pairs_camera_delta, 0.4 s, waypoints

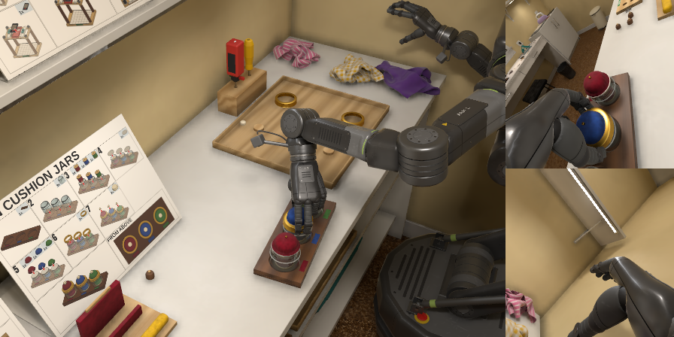R 471 -466 1921, -70 -5 72, -43 -77 -48, 96, tips 15 -12 123, 21 106 124, 4 106 125, -13 107 122, -28 104 102. L 107 115 1379, 0 78 62, -13 -62 77, 63, tips 15 -9 124, 24 -87 125, 6 -87 125, -9 -40 60, -21 -40 55. Base. Camera 1025, 0 -78 -63

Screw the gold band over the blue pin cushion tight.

R: position x=+0 y=+0 z=+0 rotation rx=-0.7 ry=+0.1 rz=-0.5 thumb thumb_x=+0 thumb_y=+0 thumb_z=+0 index index_x=+0 index_y=+0 index_z=+0 middle middle_x=+0 middle_y=+0 middle_z=+0 ring ring_x=+0 ring_y=+0 ring_z=+0 | L: position x=+1 y=+8 z=+6 rotation rx=+0.2 ry=+34.2 rz=+26.9 grip=-15 thumb thumb_x=+3 thumb_y=-40 thumb_z=-10 index index_x=-2 index_y=+22 index_z=-2 middle middle_x=+0 middle_y=+22 middle_z=-5 ring ring_x=+0 ring_y=+0 ring_z=-1 little little_x=+0 little_y=-1 little_z=-2 | base forward=+0 left=-1 turn_left=+0.0
